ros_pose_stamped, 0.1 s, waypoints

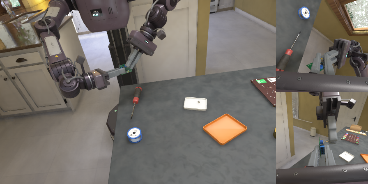R 544 129 185, -54 84 -9, 81 55 22, 12. L 548 171 207, 51 -58 -64, 24 -62 75, 7. Camera 1172 293 537, -79 -14 -59, -6 99 -16
right_pose: {position: {x: 0.5436, y: 0.1293, z: 0.1849}, orientation: {x: -0.279, y: -0.683, z: -0.385, w: 0.554}}
right_gripper: {position: 0.0122}
left_pose: {position: {x: 0.5477, y: 0.1706, z: 0.2074}, orientation: {x: 0.878, y: 0.219, z: 0.197, w: 0.378}}
left_gripper: {position: 0.0070}

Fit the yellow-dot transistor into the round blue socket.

right_pose: {position: {x: 0.5437, y: 0.1293, z: 0.1848}, orientation: {x: -0.276, y: -0.684, z: -0.387, w: 0.553}}
right_gripper: {position: 0.0000}
left_pose: {position: {x: 0.5439, y: 0.1682, z: 0.2074}, orientation: {x: 0.872, y: 0.226, z: 0.218, w: 0.375}}
left_gripper: {position: 0.0000}
